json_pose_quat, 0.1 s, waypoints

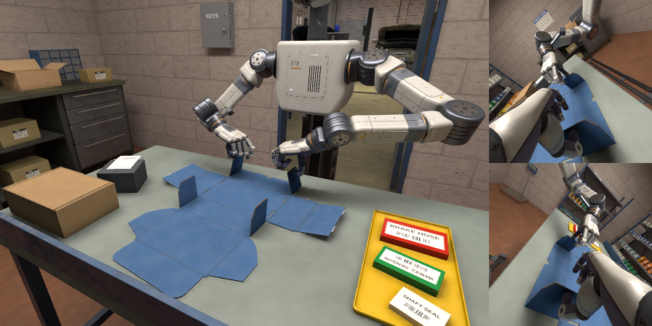R 437 -91 67, 2 25 -97, 8 96 25, 27, tips 17 18 106, 16 77 107, 6 44 74, -10 40 67, -22 39 60. L 434 75 66, 2 -25 -97, -9 96 -25, 27, tips 16 -18 106, 16 -76 107, 6 -44 74, -10 -40 66, -21 -39 59. Base. Camera 1185 427 450, -76 -52 -40, -56 83 -1
{"right": {"position": [0.437, -0.091, 0.067], "rotation": [0.006, 0.040, 0.991, 0.127], "gripper": 0.027, "thumb": [0.017, 0.018, 0.106], "index": [0.016, 0.077, 0.107], "middle": [0.006, 0.044, 0.074], "ring": [-0.010, 0.040, 0.067], "little": [-0.022, 0.039, 0.060]}, "left": {"position": [0.434, 0.075, 0.066], "rotation": [0.005, -0.044, 0.991, -0.128], "gripper": 0.027, "thumb": [0.016, -0.018, 0.106], "index": [0.016, -0.076, 0.107], "middle": [0.006, -0.044, 0.074], "ring": [-0.010, -0.040, 0.066], "little": [-0.021, -0.039, 0.059]}, "base": [0.000, 0.000, 0.000]}

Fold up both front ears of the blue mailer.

{"right": {"position": [0.437, -0.070, 0.038], "rotation": [0.008, 0.044, 0.991, 0.130], "gripper": 0.031, "thumb": [0.017, 0.013, 0.107], "middle": [0.006, 0.043, 0.073], "ring": [-0.010, 0.040, 0.066], "little": [-0.021, 0.039, 0.060]}, "left": {"position": [0.435, 0.055, 0.037], "rotation": [0.009, -0.051, 0.990, -0.129], "gripper": 0.030, "thumb": [0.017, -0.014, 0.107], "ring": [-0.010, -0.040, 0.067], "little": [-0.021, -0.039, 0.060]}}
